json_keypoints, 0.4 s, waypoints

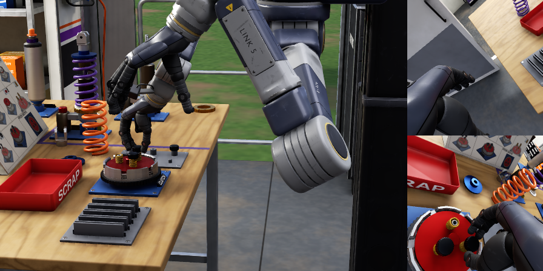R 464 -136 91, 0 -1 -100, 85 -52 1, 26, tips 13 26 124, 24 67 125, 6 67 125, -10 40 62, -22 40 56. L 305 369 328, 0 0 -100, -100 0 0, 96, tips 15 12 123, 21 -106 124, 4 -106 125, -13 -107 122, -28 -104 102. Base. Camera 61 1433 603, 14 -95 -29, -99 -15 -1
{"right": {"points": [463.5, -135.4, 211.4, 444.4, -124.3, 91.3, 483.7, -148.4, 91.6], "thumb": [12.8, 26.0, 123.6], "index": [23.8, 67.3, 124.9], "middle": [5.8, 67.0, 124.8], "ring": [-9.6, 39.7, 62.0], "little": [-21.6, 39.6, 55.9]}, "left": {"points": [304.9, 369.8, 448.0, 246.6, 369.4, 328.1, 362.6, 369.4, 327.9], "thumb": [15.0, 12.0, 123.1], "index": [21.1, -105.7, 124.2], "middle": [4.0, -106.2, 125.3], "ring": [-12.5, -106.9, 121.5], "little": [-28.1, -104.4, 102.2]}, "base": [0.0, 0.0, 0.000]}

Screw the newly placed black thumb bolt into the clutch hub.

{"right": {"points": [463.4, -137.2, 211.2, 443.7, -142.9, 91.2, 483.4, -133.1, 91.2], "thumb": [15.2, 28.8, 124.7], "index": [23.8, 64.5, 125.9], "middle": [6.8, 64.4, 125.8], "ring": [-9.6, 39.7, 65.0], "little": [-20.6, 38.6, 59.7]}, "left": {"points": [304.9, 369.3, 448.2, 246.7, 369.1, 328.3, 362.7, 369.1, 328.1]}}
